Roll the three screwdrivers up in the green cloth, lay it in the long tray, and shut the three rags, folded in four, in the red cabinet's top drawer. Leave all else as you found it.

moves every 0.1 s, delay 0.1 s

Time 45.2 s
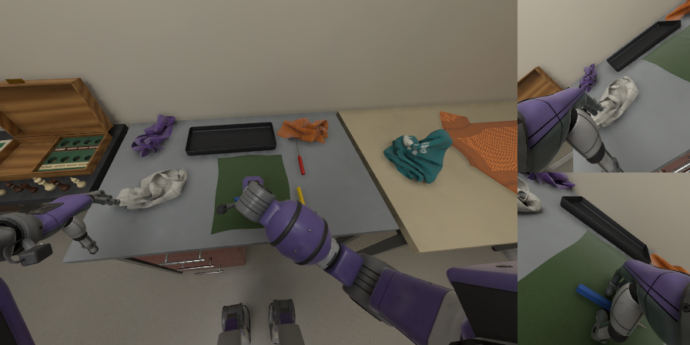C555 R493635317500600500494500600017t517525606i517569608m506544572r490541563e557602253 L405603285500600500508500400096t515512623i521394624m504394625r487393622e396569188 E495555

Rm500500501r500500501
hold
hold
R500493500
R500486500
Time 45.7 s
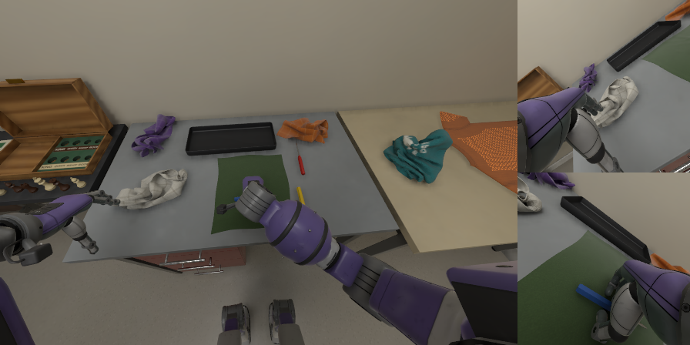C555 R493635317500600500494500600017t517525606i517569608m506544574r490541566e557602253 L405603285500600500508500400096t515512623i521394624m504394625r487393622e396569188 E495555

R500480500500499500500
R500479500500498500500
R500481500500496500500
R502483501500493500500
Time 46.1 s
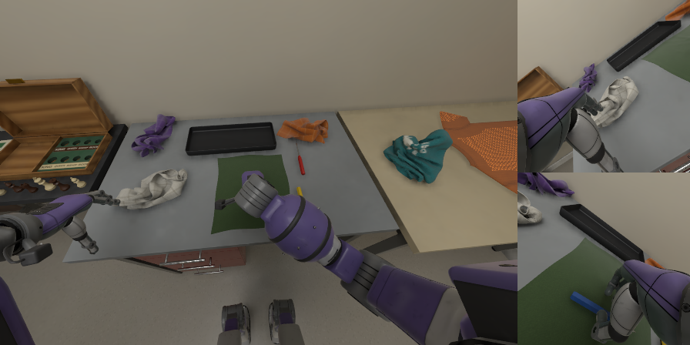C555 R492626317500600500492500600017t517525606i517569608m506544574r490541566e556601254 L405603285500600500508500400096t515512623i521394624m504394625r487393622e396569188 E495555

R506486505500489500500
R510487508499485500500
R515488511499483500500
R519489514500483500500e530487516
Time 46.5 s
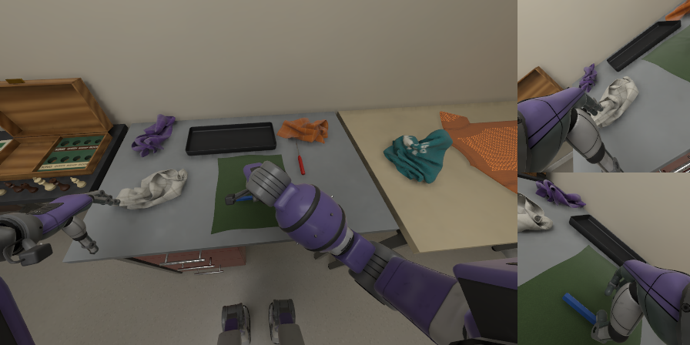C555 R495620320500600500474500597017t517525606i517569608m506544574r490541566e561599258 L405603285500600500508500400096t515512623i521394624m504394625r487393622e396569188 E495555

R522490517500482500500
R524491519500482500500
R526492520500483501500
R527493520500483501500
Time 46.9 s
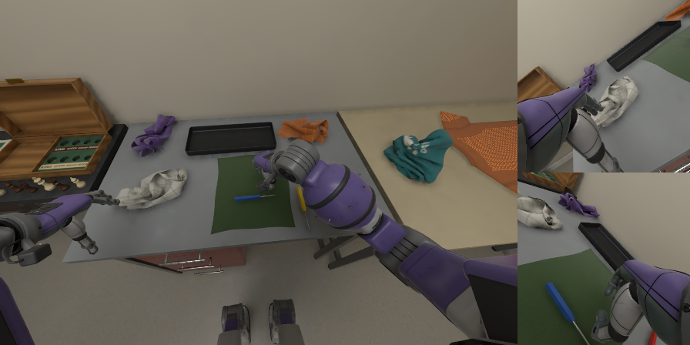C555 R505616327501600500450500586017t517525606i517569608m506544574r490541566e574593264 L405603285500600500508500400096t515512623i521394624m504394625r487393622e396569188 E495555

R525495519499483500500
R524496519500483500500
R522498518500483500500
R520500516500483500500
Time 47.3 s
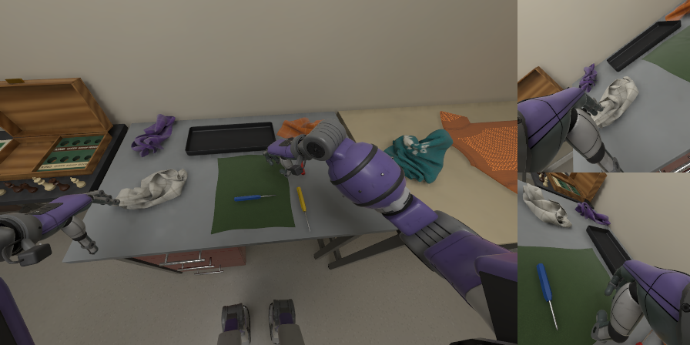C555 R516614335501600500430500571017t517525606i517569608m506544574r490541566e585585269 L405603285500600500508500400096t515512623i521394624m504394625r487393622e396569188 E495555

R520501516500482500500
R519503516500482501500
R519504515499483501500
R519505515500483500500
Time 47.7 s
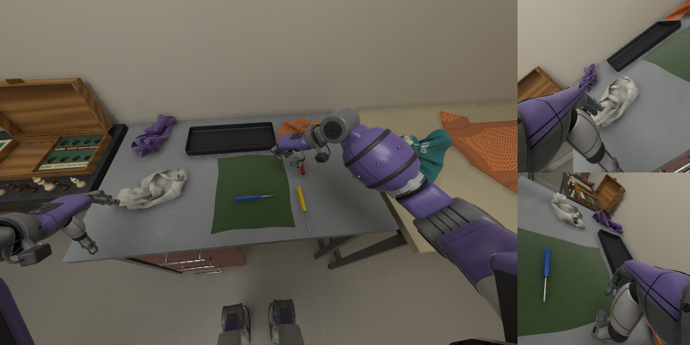C555 R524615341500600500414500551017t517525606i517569608m506544574r490541566e589579273 L405603285500600500508500400096t515512623i521394624m504394625r487393622e396569188 E495555

R519506516500482500500
R518508516500482500500
R518509515500483500500
R517510515500483499500
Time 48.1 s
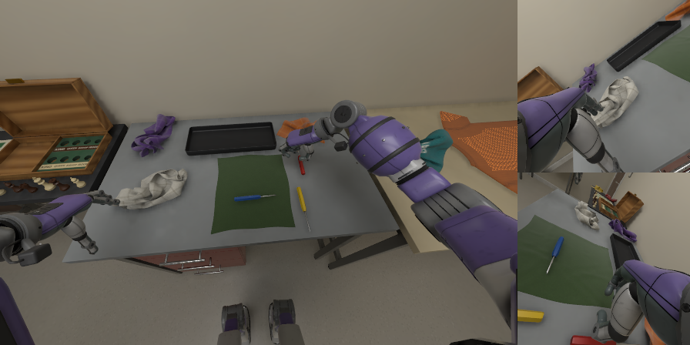C555 R532618348500600500404500527017t517525606i517569608m506544574r490541566e588575278 L405603285500600500508500400096t515512623i521394624m504394625r487393622e396569188 E495555

R518511515500482499500
R517512515501483500500
R514510512501486500500
R509508509500490499500
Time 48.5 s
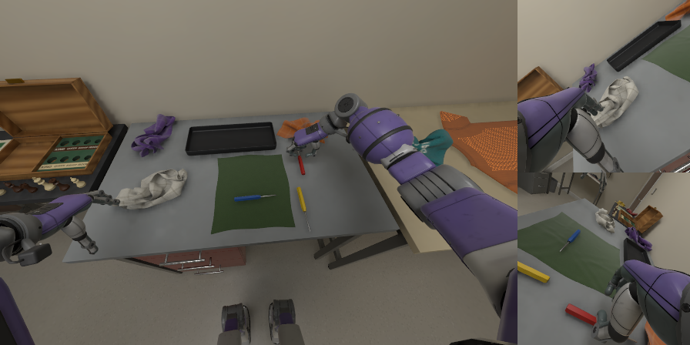C555 R539622354499600500400499502017t517525606i517569608m506544574r490541566e582571286 L405603285500600500508500400096t515512623i521394624m504394625r487393622e396569188 E495555

R505504505500495499500
hold
hold
R500500499500500500500
R500502500
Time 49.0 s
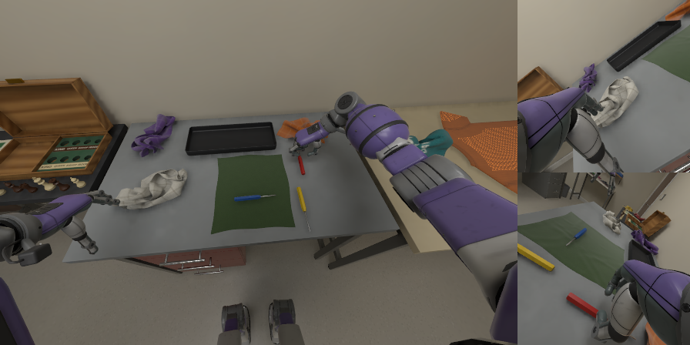C555 R541624356500600500400500496017t517525606i517569608m506544574r490541566e579569290 L405603285500600500508500400096t515512623i521394624m504394625r487393622e396569188 E495555

R500506501
R500512501
R500516501
R500518501
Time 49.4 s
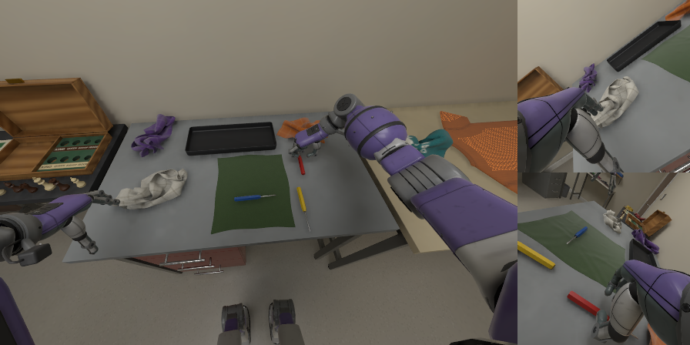C555 R541626356500600500400500495017t517525606i517569608m506544574r490541566e577569290 L405603285500600500508500400096t515512623i521394624m504394625r487393622e396569188 E495555

R500517501500501500500
R500514501
R500511501
R500509501
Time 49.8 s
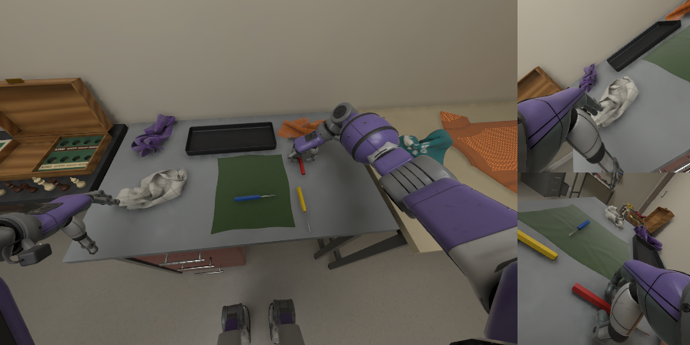C555 R541633356500600499400500496017t517525606i517569608m506544574r490541566e574570291 L405603285500600500508500400096t515512623i521394624m504394625r487393622e396569188 E495555

R500506500
R500503500
hold
hold
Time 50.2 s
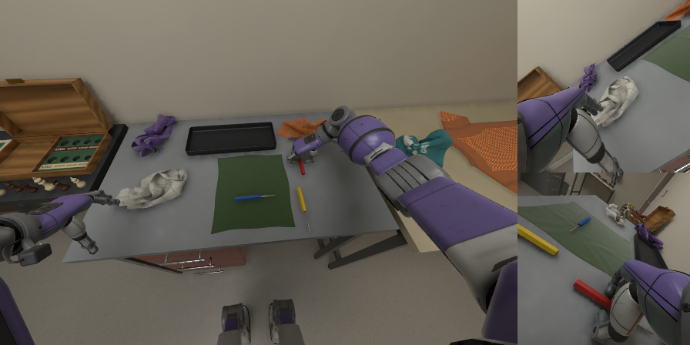C555 R541636357500600500400500496017t517525606i517568607m506544574r490541566e573570292 L405603285500600500508500400096t515512623i521394624m504394625r487393622e396569188 E495555

Rt500503500i500498501
Rt500505500i500496501
hold
Rt500503500i500495500
Rt500502500i500495500
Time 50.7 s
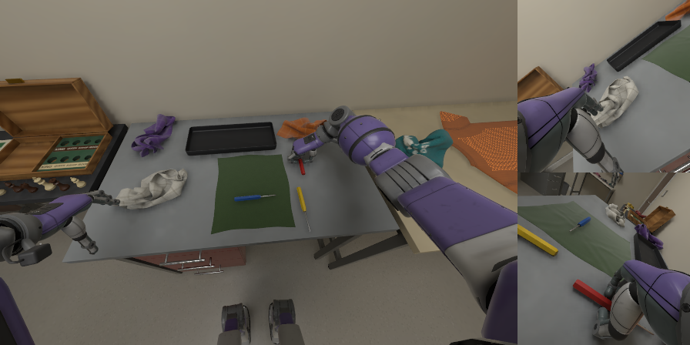C555 R541636357500600500400500496011t517529606i518565607m506544574r490541566e573570292 L405603285500600500508500400096t515512623i521394624m504394625r487393622e396569188 E495555

Rt500502500
Rt500502500i500496501
Rt500503500i500496501
R501502499t500499500i500500501
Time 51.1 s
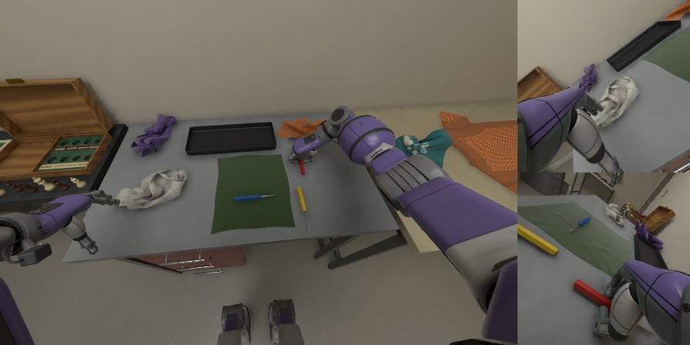C555 R541636357500600500400500496006t517531606i518560608m506544574r490541566e573570292 L405603285500600500508500400096t515512623i521394624m504394625r487393622e396569188 E495555

Rt501502499i501498499m500500499r500500499
Rt501503498m500500497r500500497
Rt501504499i501496499
Rt500503499i500496499m500500497r500500497
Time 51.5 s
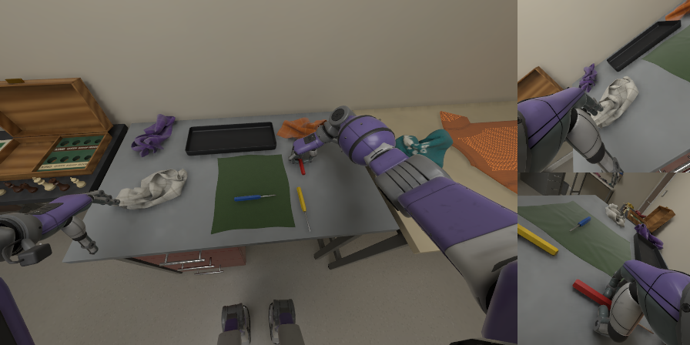C555 R541636357500600500400500496005t518532606i519560607m506544572r490541564e573570291 L405603285500600500508500400096t515512623i521394624m504394625r487393622e396569188 E495555

Rm500500497r500500497
Rm500500497
Rm500500497r500500497
hold
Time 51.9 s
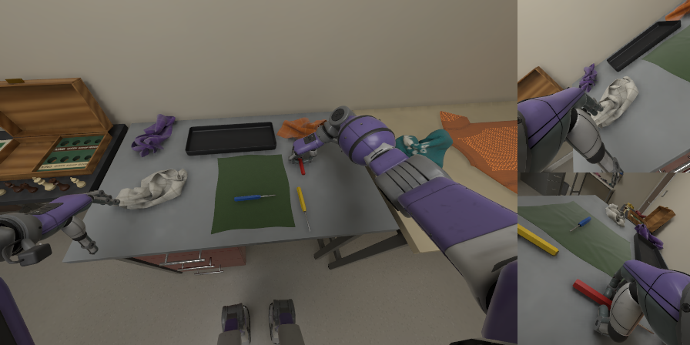C555 R541636357500600500400500496004t518533606i518560607m506544568r490541560e573570292 L405603285500600500508500400096t515512623i521394624m504394625r487393622e396569188 E495555

R501501500m500500497r500501498
R501498500
R501496500
R500492500
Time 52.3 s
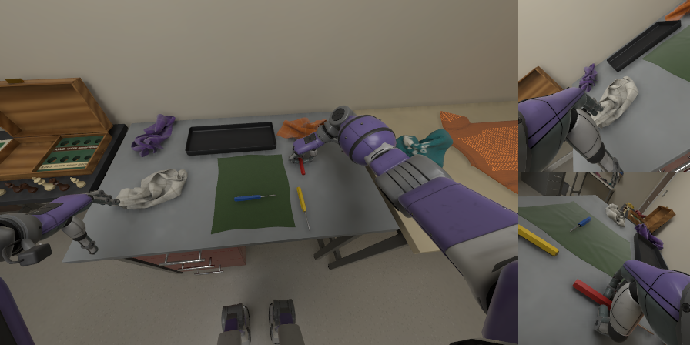C555 R541635357500600500400500496004t518533606i518560608m506544565r490542558e573570291 L405603285500600500508500400096t515512623i521394624m504394625r487393622e396569188 E495555

R500490499
R500488499
R500487500
R499484500500503500500
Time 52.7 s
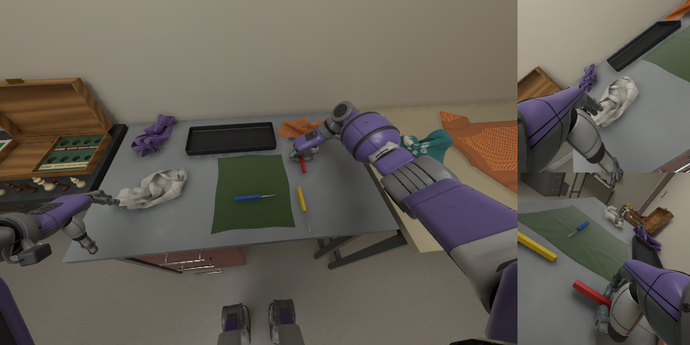C555 R541631357500600500400500496004t518533606i518560608m506544565r490542558e575570291 L405603285500600500508500400096t515512623i521394624m504394625r487393622e396569188 E495555

R497481498500506500500
R492478494500509500500
R488476491500511500500
R486482490500514500500e518503486
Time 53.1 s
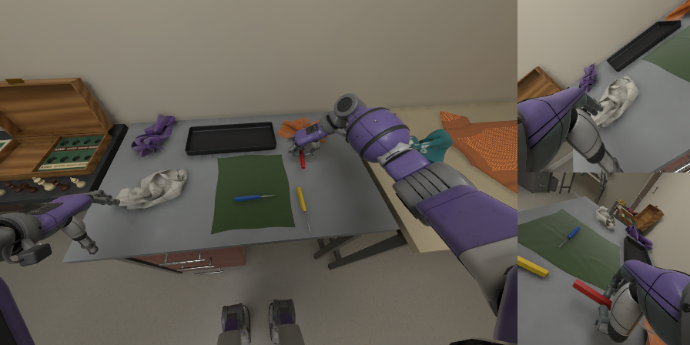C555 R539622355500600500400500507004t518533606i518560608m506544565r490542558e580571287 L405603285500600500508500400096t515512623i521394624m504394625r487393622e396569188 E495555

R485489489500516500500
R482493487500517501500
R480495485500517501500
R478495483500517501500
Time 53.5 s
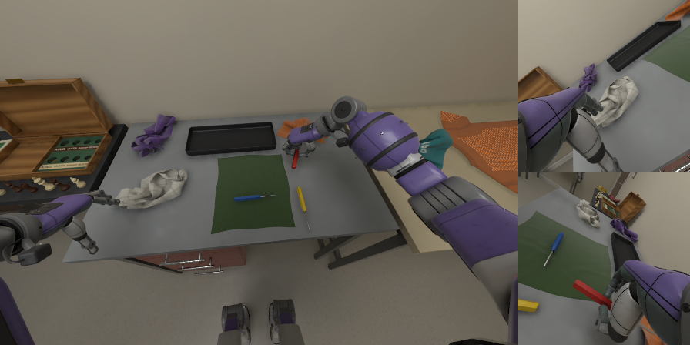C555 R532617350500600500405500530004t518533606i518560608m506544565r490542558e587573281 L405603285500600500508500400096t515512623i521394624m504394625r487393622e396569188 E495555

R477496482500517501500
R476497482499518501500
R475498482499518500500
R475499482500518500500
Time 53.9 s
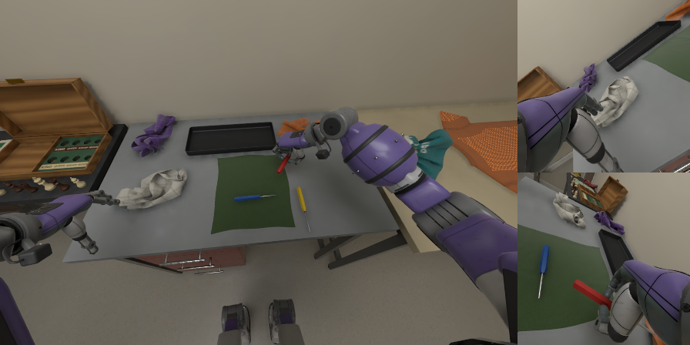C555 R522616343500600500415500553004t518533606i518560608m506544565r490542558e589577275 L405603285500600500508500400096t515512623i521394624m504394625r487393622e396569188 E495555

R476499483500517500500
R478499484500518500500
R479500485500518500500
R480502485500518500500
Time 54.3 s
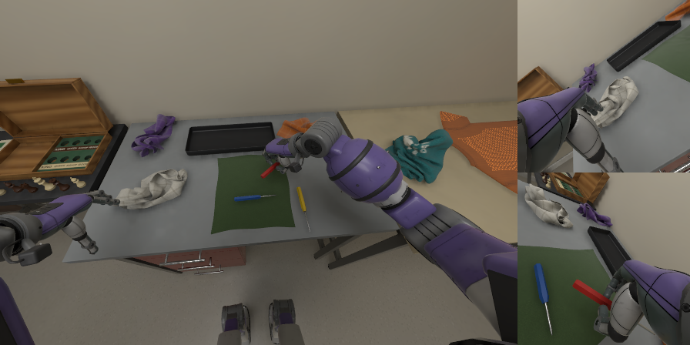C555 R512615336500600500432500573004t518533606i518560608m506544565r490542558e585583272 L405603285500600500508500400096t515512623i521394624m504394625r487393622e396569188 E495555

R480504486500517500500
R481506487500517500500
R480507488500518500500
R481508488500518500500
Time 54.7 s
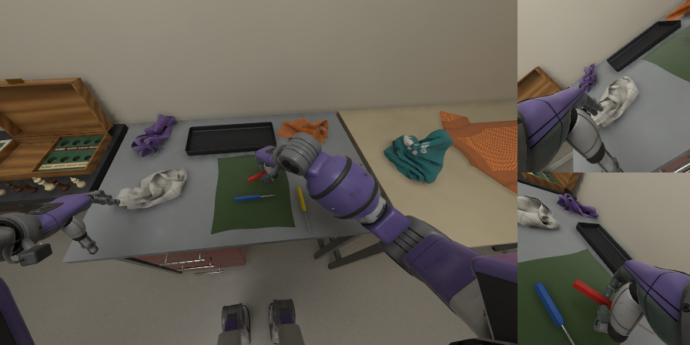C555 R504617330500600500453500588004t518533606i518560608m506544565r490542558e576590268 L405603285500600500508500400096t515512623i521394624m504394625r487393622e396569188 E495555

R482509488500518500500
R482511488500518500500
R482512489500517499500
R486510492500513499500
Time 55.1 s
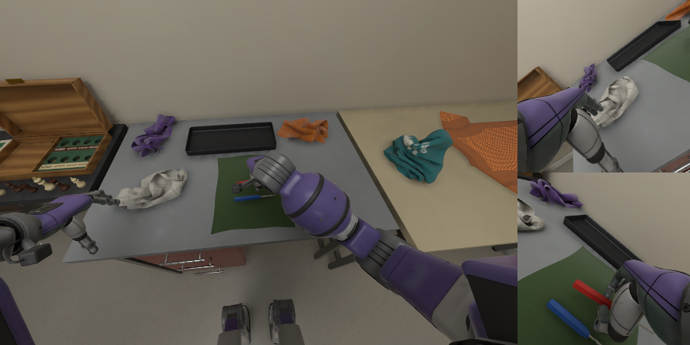C555 R496621325499600500478500598004t518533606i518560608m506544565r490542558e565596264 L405603285500600500508500400096t515512623i521394624m504394625r487393622e396569188 E495555

R490508494500510500500
R495505496500505500500
hold
R500500500
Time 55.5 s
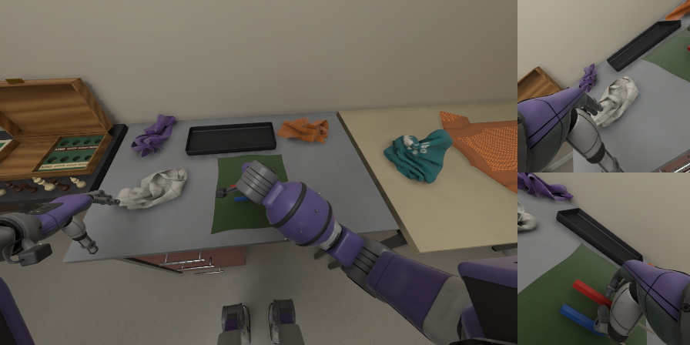C555 R492624323500600500490500600004t518533606i518560608m506544565r490542558e557599261 L405603285500600500508500400096t515512623i521394624m504394625r487393622e396569188 E495555

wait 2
R500503500
R500506500
R500509500
R500510500
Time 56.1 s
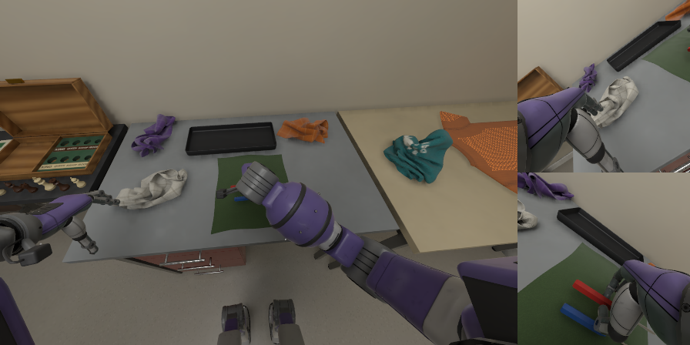C555 R492625323500600500490500599004t518533606i518560608m506544565r490542558e557599261 L405603285500600500508500400096t515512623i521394624m504394625r487393622e396569188 E495555

R500511500
R500511500
R500509500
R500506500
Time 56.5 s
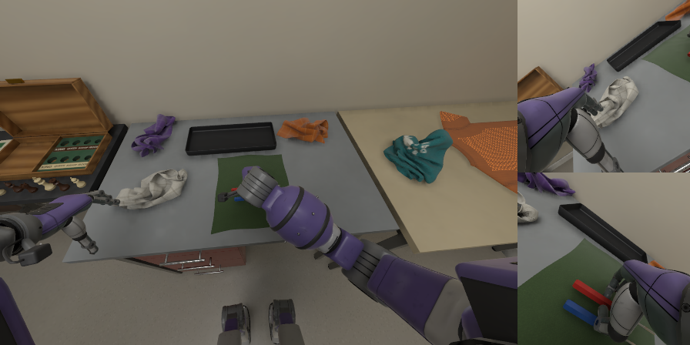C555 R492630323500600500490500599004t518533606i518560608m506544565r490542558e558599259 L405603285500600500508500400096t515512623i521394624m504394625r487393622e396569188 E495555

R500503500500501500500
R500501500
hold
hold
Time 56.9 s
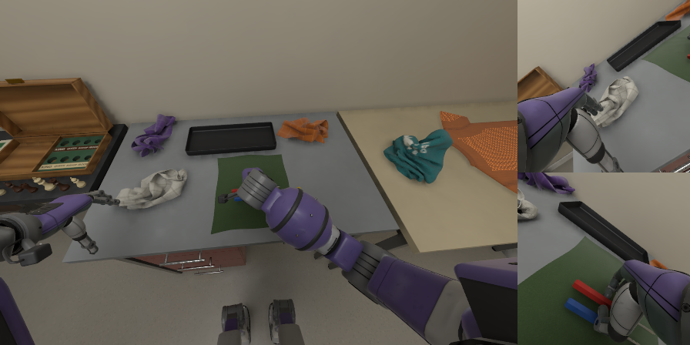C555 R492631323500600500491500600004t518533606i518560608m506544565r490542558e557600259 L405603285500600500508500400096t515512623i521394624m504394625r487393622e396569188 E495555

Rt500501499i501498499
Rt500501500i500499500
Rt500499500i500501500
Rt500498501i499502500
Rt500497500i500502500
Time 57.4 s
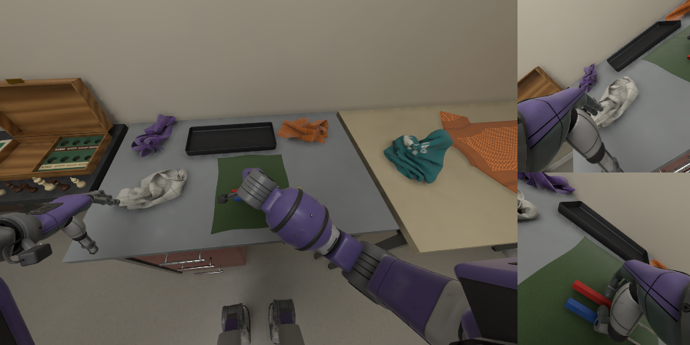C555 R492631323500600500491500600006t518532607i518561608m506544565r490542558e557600259 L405603285500600500508500400096t515512623i521394624m504394625r487393622e396569188 E495555

Rt500495501i500505500m500500502r500500502
Rt499494501i499507500m500500505r500499505
Rt499496500m500500506r500499505
Rt499498499m500500506r500499505
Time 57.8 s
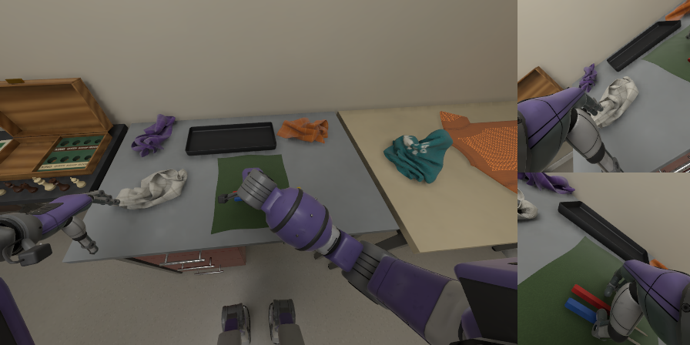C555 R492631323500600500491500600015t517526608i517567608m506544568r490541561e557600259 L405603285500600500508500400096t515512623i521394624m504394625r487393622e396569188 E495555

Rt500500499m500500504
Rm500500503r500500502
hold
hold
R500494500e502498505
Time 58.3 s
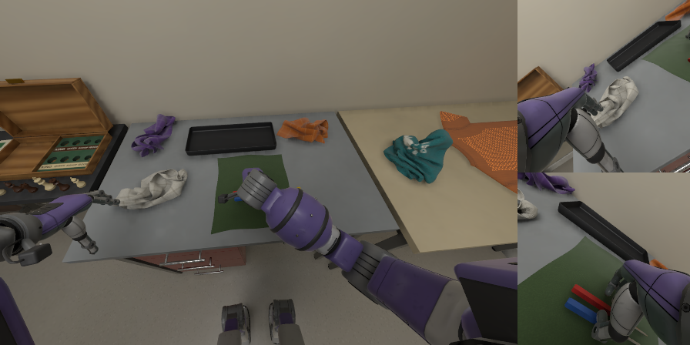C555 R492631323500600500491500600016t517525607i517569608m506543574r490540565e557600259 L405603285500600500508500400096t515512623i521394624m504394625r487393622e396569188 E495555

R500486500500499500500
R500481500
R501480500500498500500
R501484500500493500500
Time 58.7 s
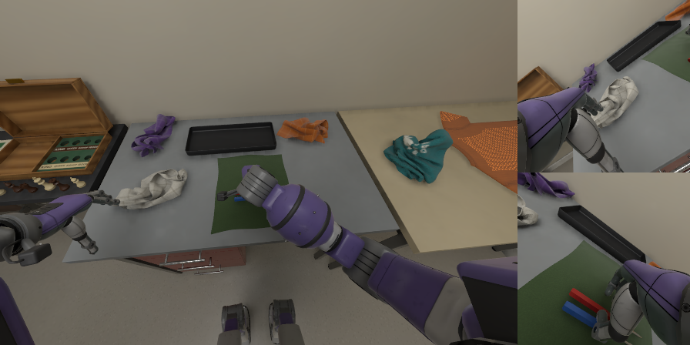C555 R492626323500600500490500599016t517525607i517569608m506544574r490540566e558599261 L405603285500600500508500400096t515512623i521394624m504394625r487393622e396569188 E495555

R504488500500489499500
R508491499500486500500
R513492499500484500500
R517493498500483500500
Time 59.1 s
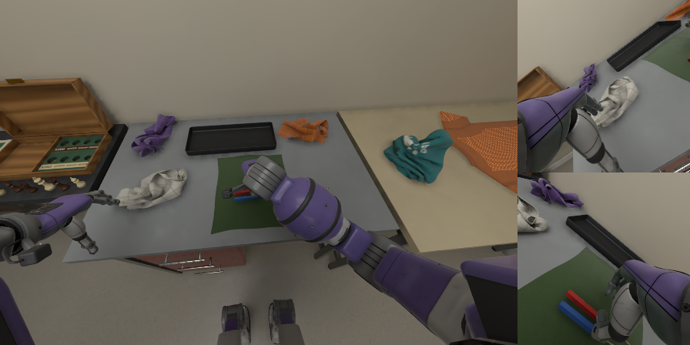C555 R494621322500600500475500597016t517525607i517569608m506544574r490540566e562597263 L405603285500600500508500400096t515512623i521394624m504394625r487393622e396569188 E495555

R520494498499483500500
R523495498499483500500
R524495497500483500500
R524496496500483501500
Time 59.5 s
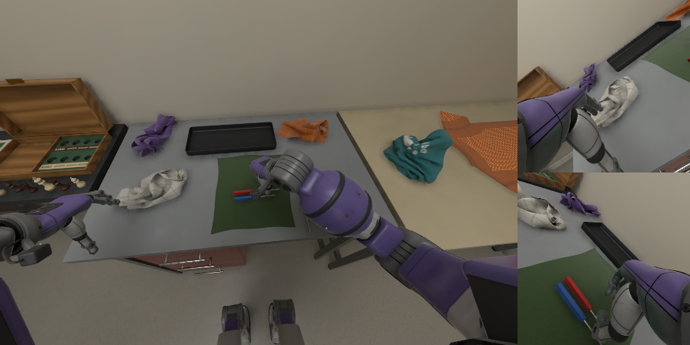C555 R502618322501600500452500588016t517525607i517569608m506544574r490540566e576592264 L405603285500600500508500400096t515512623i521394624m504394625r487393622e396569188 E495555

R524497496499483501500
R523498497499483500500
R521499497500484500500
R520500497500483500500
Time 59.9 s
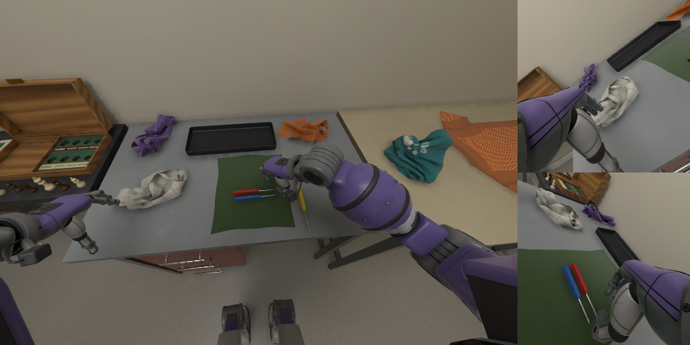C555 R512617320500600500432500573016t517525607i517569608m506544574r490540566e589585262 L405603285500600500508500400096t515512623i521394624m504394625r487393622e396569188 E495555

R517501496499483500500
R517501497499483500500
R516502496500484500500
R516504496500484500500
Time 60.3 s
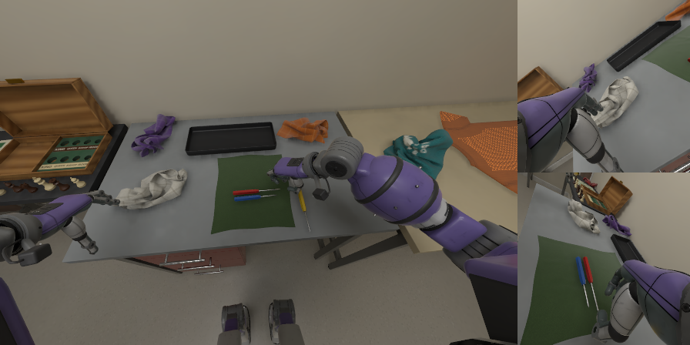C555 R520617318500600500416500554016t517525607i517569608m506544574r490540566e599578262 L405603285500600500508500400096t515512623i521394624m504394625r487393622e396569188 E495555

R516505496500483500500
R515506496500483501500
R515507496500483501500
R515508495499484500500
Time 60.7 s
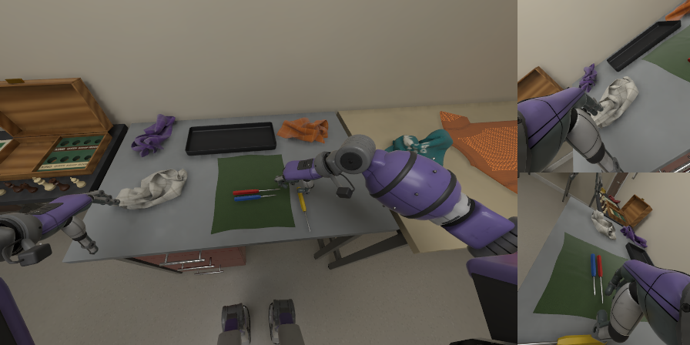C555 R527619317500600501405500531016t517525607i517569608m506544574r490540566e604572261 L405603285500600500508500400096t515512623i521394624m504394625r487393622e396569188 E495555

R515508495499483499500
R514509495500483500500
R513510495500484500500
R511509495500487500500
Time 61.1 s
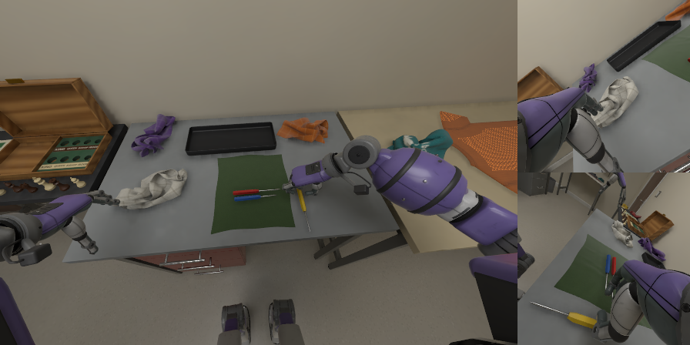C555 R533622314500600500400500507016t517525607i517569608m506544574r490540566e606570261 L405603285500600500508500400096t515512623i521394624m504394625r487393622e396569188 E495555

R508507497500490500500
hold
hold
hold
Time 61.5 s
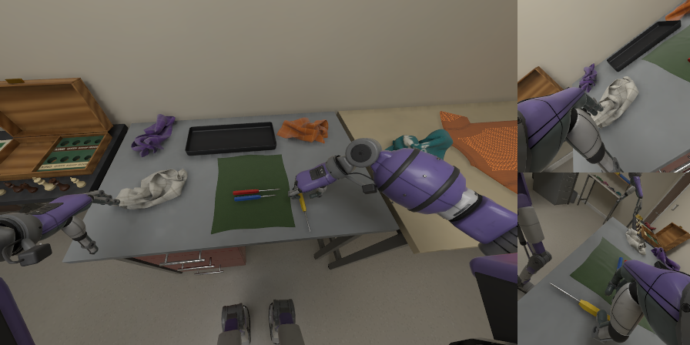C555 R536625313499600500400499492016t517525607i517569608m506544574r490540566e606570261 L405603285500600500508500400096t515512623i521394624m504394625r487393622e396569188 E495555

R500506500500499499500
R500511499
R500515500500500500500
R501516500
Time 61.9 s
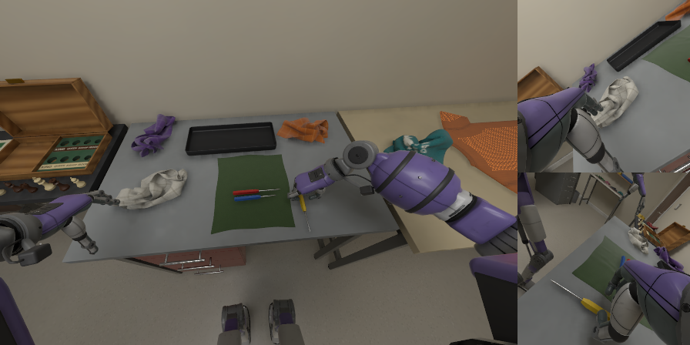C555 R536628313500600500400500492016t517525607i517569608m506544574r490540566e605571261 L405603285500600500508500400096t515512623i521394624m504394625r487393622e396569188 E495555

R501516500
R500513500
R499510500
R500508500
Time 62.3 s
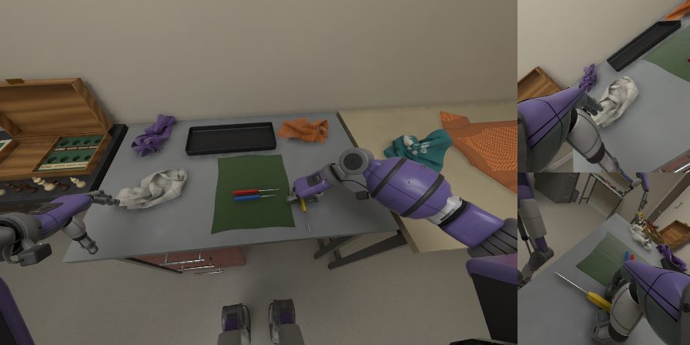C555 R536634313500600500400500492016t517525607i517569608m506544574r490540566e603573261 L405603285500600500508500400096t515512623i521394624m504394625r487393622e396569188 E495555

R501505500
R500503500
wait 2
Rt500503500i500498501
Rt501505500i501496501
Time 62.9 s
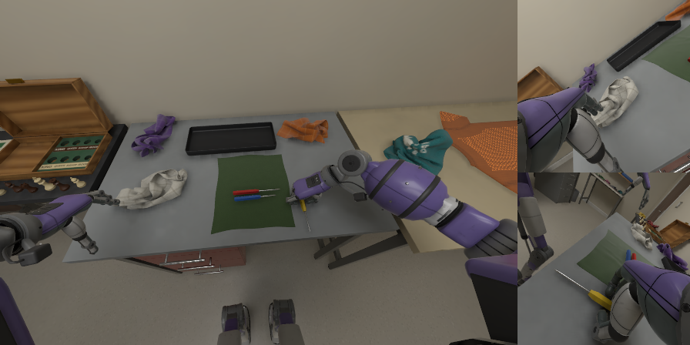C555 R536636313500600500400500492016t517525606i517569607m506544574r490540566e603574261 L405603285500600500508500400096t515512623i521394624m504394625r487393622e396569188 E495555

Ri501496501
Ri500495501
Ri500495500
Rt500502500i500495500
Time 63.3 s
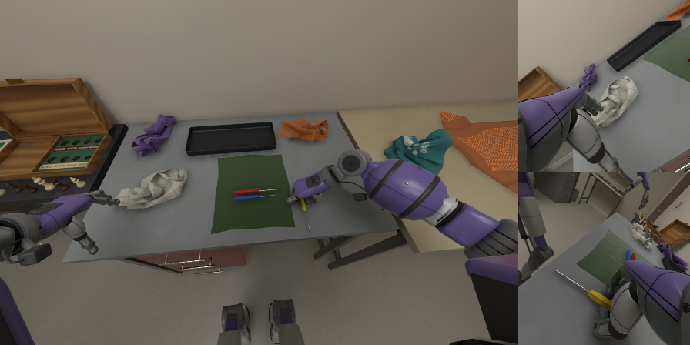C555 R536636313500600500400500492009t518530606i518564607m506544574r490540566e603574261 L405603285500600500508500400096t515512623i521394624m504394625r487393622e396569188 E495555

Rt500502500i501496501
Rt500503500i501496501
Rt500500499i500499500
Rt500502498i500498498m500500498r500500498
